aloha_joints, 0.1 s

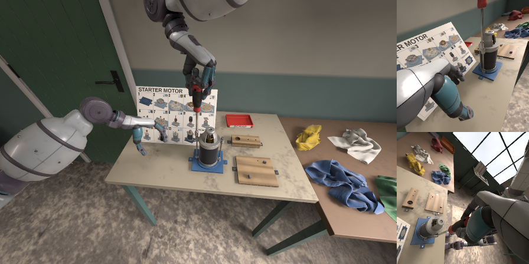R joints 149 2 -124 77 140 -112 170, 647 52 373, -21 7 -98, -44 -90 3, 11, tips 24 37 152, 24 82 154, 9 55 79. L joints 49 56 -22 116 80 -70 5, 618 244 126, -18 -25 -95, -81 58 0, 84, tips 22 -6 153, 34 -110 155, 9 -110 154. Torso joints 466. Base. Camera 206 7 610, 72 7 -69, 9 -100 0
[0.858, 0.984, -0.391, 2.016, 1.393, -1.224, 0.093, 0.71, 0.022, -0.006, 0.153, 0.034, -0.110, 0.155, 0.009, -0.110, 0.154, 2.601, 0.026, -2.167, 1.339, 2.437, -1.954, 2.962, 0.09, 0.024, 0.037, 0.152, 0.024, 0.082, 0.154, 0.009, 0.055, 0.079, 0.466, 0.000, 0.000, 0.000]

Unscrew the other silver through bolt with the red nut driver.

[0.857, 0.982, -0.393, 2.014, 1.391, -1.224, 0.092, 0.71, 0.022, -0.005, 0.153, 0.034, -0.110, 0.155, 0.009, -0.111, 0.154, 2.626, 0.033, -2.119, 1.471, 2.157, -1.908, 2.595, 0.00, 0.028, 0.078, 0.135, 0.031, 0.040, 0.135, 0.009, 0.055, 0.079, 0.467, 0.000, 0.000, 0.000]
